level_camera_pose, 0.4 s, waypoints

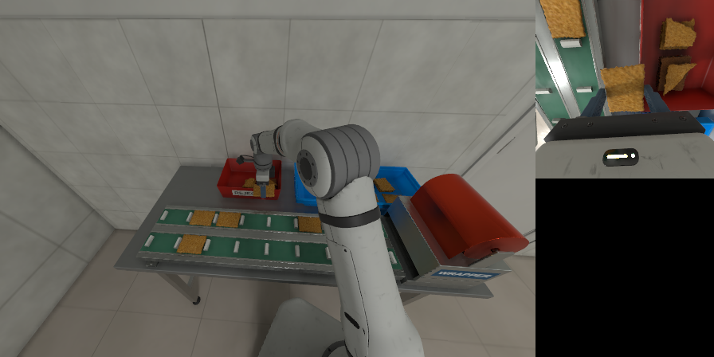R -17 558 525, 1 100 -1, 3 1 100, 69. Base. Head 29 44. Camera 686, 0 69 72, 100 0 0
R496640381501600499503501600069 B500500500 E500500

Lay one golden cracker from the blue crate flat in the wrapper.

R458641372501600499504501600067
